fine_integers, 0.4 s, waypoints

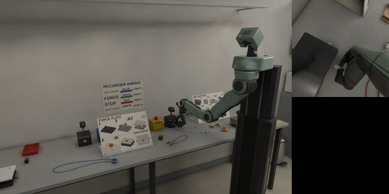R 54 -676 855, 61 -32 -72, -70 20 -68, 1, tips 23 40 129, 25 66 131, 8 54 76, -14 52 68. Base. Camera 1367 728 1707, -55 -79 -28, -82 58 -3
5378,-67551,85542,-15357,21457,-9415,91,2328,4003,12881,2507,6631,13115,798,5377,7563,-1358,5196,6760,0,0,0

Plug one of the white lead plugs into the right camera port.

5389,-67742,85536,-15366,21497,-9428,0,2548,4999,12474,2658,5731,12611,799,5350,7574,-1354,5200,6707,-18,0,-1
